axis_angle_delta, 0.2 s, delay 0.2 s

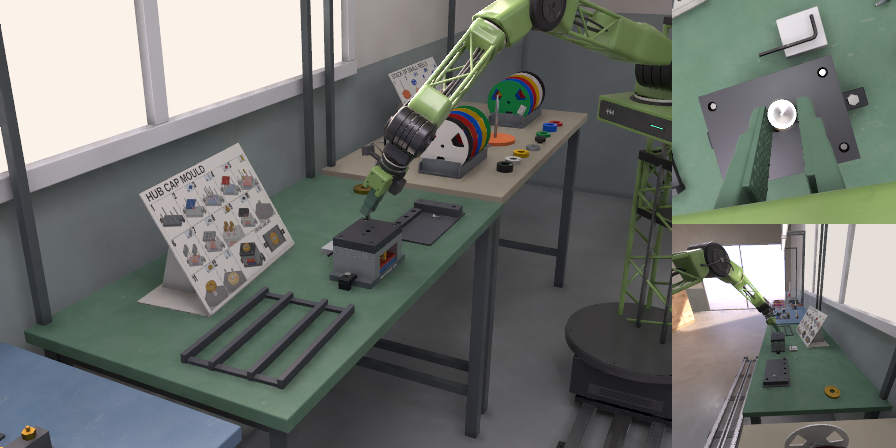R 1117 242 143, 28 -39 -88, -79 -61 2, 23. Base. Camera 1749 1817 788, -31 -88 -37, -94 34 -2

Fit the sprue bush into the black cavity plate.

position: 0.5 1.9 -1.0; rotation: -0.42 -0.63 0.65 5.4; gripper: 1.1
base: 0.0 0.0 0.0
